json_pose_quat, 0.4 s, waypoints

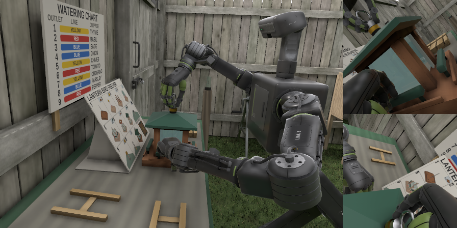R 415 -2 1048, 2 1 -100, 76 65 2, 17, tips 15 30 124, 21 61 126, 4 62 125, -12 56 122, -28 58 110. L 420 98 868, 17 -55 -82, -25 78 -57, 25, tips 16 -19 107, 16 -75 108, 6 -43 74, -10 -40 66, -21 -39 60. Base. Camera 415 970 1271, 1 -97 -26, -100 -2 4
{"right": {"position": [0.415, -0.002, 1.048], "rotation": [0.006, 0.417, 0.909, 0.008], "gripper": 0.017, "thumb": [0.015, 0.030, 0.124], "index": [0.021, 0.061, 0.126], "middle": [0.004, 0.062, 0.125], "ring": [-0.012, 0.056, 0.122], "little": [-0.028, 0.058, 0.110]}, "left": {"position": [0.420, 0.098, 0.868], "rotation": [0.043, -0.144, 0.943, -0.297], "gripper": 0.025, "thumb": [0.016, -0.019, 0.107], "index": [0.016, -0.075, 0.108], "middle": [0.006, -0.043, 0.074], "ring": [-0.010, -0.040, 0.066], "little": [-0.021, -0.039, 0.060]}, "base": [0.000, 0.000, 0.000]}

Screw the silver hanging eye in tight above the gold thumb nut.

{"right": {"position": [0.417, -0.002, 1.047], "rotation": [0.003, 0.743, 0.669, 0.002], "gripper": 0.001, "thumb": [0.017, 0.045, 0.120], "index": [0.020, 0.051, 0.123], "middle": [0.004, 0.056, 0.123]}, "left": {"position": [0.419, 0.099, 0.856], "rotation": [0.040, -0.144, 0.946, -0.288], "gripper": 0.010, "index": [0.017, -0.065, 0.107], "middle": [0.006, -0.044, 0.075]}}
